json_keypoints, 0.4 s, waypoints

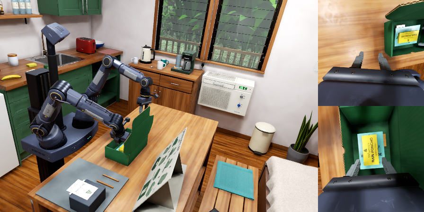R 519 -34 75, 0 41 -91, 100 -1 0, 65. L 506 240 160, 5 -17 -98, -21 -97 15, 44. Base. Camera 1081 -999 899, -32 84 -44, 91 39 10
{"right": {"points": [518.3, -82.4, 185.1, 476.1, -33.3, 75.4, 561.3, -33.8, 75.6]}, "left": {"points": [499.9, 259.9, 278.3, 499.2, 208.7, 165.1, 512.7, 270.7, 155.2]}, "base": [0.0, 0.0, 0.000]}

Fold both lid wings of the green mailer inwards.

{"right": {"points": [523.5, -104.6, 241.8, 491.8, -55.0, 132.4, 556.0, -55.8, 132.3]}, "left": {"points": [515.7, 240.2, 302.6, 503.8, 193.8, 187.9, 535.0, 249.5, 180.2]}, "base": [0.1, -0.7, 0.000]}
